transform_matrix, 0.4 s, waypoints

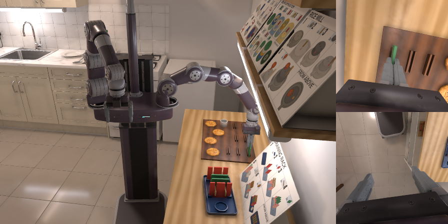R 347 -38 389, 0 0 -100, 0 100 0, 94. L 113 677 71, 21 -3 -98, -17 -99 0, 5. Base. Camera 1459 144 998, -89 3 -46, 4 100 0
right matrix: -1.000 0.000 -0.001 0.347 0.000 1.000 -0.002 -0.038 0.001 -0.002 -1.000 0.389; gripper: 0.094
left matrix: 0.963 -0.172 0.207 0.113 -0.169 -0.985 -0.032 0.677 0.210 -0.004 -0.978 0.071; gripper: 0.005
base: 0.000 0.000 0.000

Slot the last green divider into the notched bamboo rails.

right matrix: -1.000 0.000 -0.001 0.347 0.000 1.000 -0.001 -0.038 0.001 -0.001 -1.000 0.389
left matrix: 0.963 -0.171 0.207 0.113 -0.169 -0.985 -0.030 0.678 0.209 -0.006 -0.978 0.077; gripper: 0.000
